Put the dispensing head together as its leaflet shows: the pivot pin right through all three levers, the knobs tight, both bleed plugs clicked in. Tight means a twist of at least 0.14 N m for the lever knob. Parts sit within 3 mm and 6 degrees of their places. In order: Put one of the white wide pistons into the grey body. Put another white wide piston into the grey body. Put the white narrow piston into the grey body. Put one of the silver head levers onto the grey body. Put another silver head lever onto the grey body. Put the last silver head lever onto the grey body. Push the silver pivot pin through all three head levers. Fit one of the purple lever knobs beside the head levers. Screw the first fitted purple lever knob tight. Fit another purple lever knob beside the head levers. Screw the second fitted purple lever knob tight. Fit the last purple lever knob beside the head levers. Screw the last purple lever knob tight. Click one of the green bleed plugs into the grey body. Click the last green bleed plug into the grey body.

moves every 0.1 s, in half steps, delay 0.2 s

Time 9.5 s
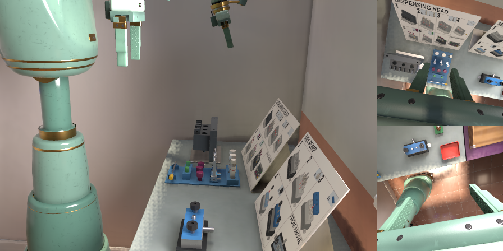C516 R470523457499600500491500400110e400470439 L545529610529596497490500400040e473469656

hold
hold
hold
R500504500 L500504500
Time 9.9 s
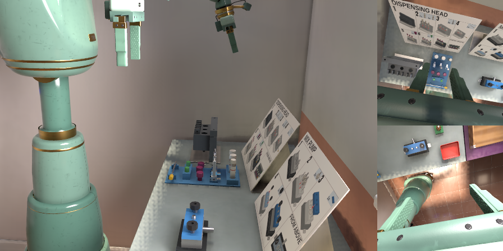C516 R469523457500600500491500400110e400470439 L546531610531595497490500400040e473469655

R500510500e499506499 L500510500e499514499
R499516501e500512497 L500518500e499526499
R497524500e500518497 L499524501e499534499
R497530500e499524499 L499530501e499538499
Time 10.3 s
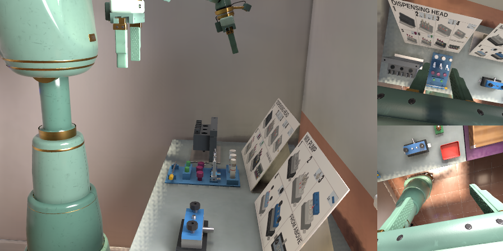C516 R469525457500600500491500400110e400472438 L547533609531595497490500400040e473472655

R500536500e500528497 L500536500e499542499
R500544500e501534499 L500544500e499550499
R500550500e500538500 L500548500e497554497
R499544501e499536499 L499544501e499548499
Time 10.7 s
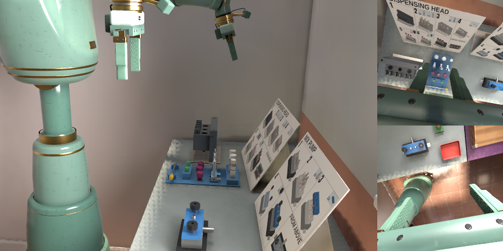C516 R469532457499600500491500400110e400478438 L547540610531595497490500400040e472482655

R499540501e499536499 L499542501e500546500
R500540500e499538499 L499542501e500546500
R500538500e500536500 L499538501e500544500
R500536500e499534499 L500534500e500540500
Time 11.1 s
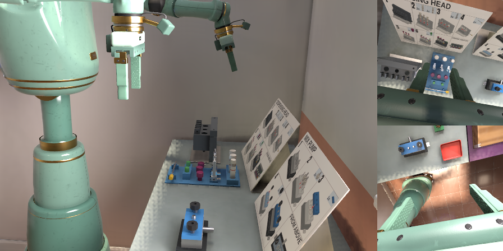C516 R469542458499600500491500400110e400486438 L547550610531595497490500400040e472492655

R497536500e499534499 L500536500e501542499
R497536500e499534499 L499538499e500542500
R500536500e501534499 L497538500e500542500
R500536500e501534499 L499536501e500540500
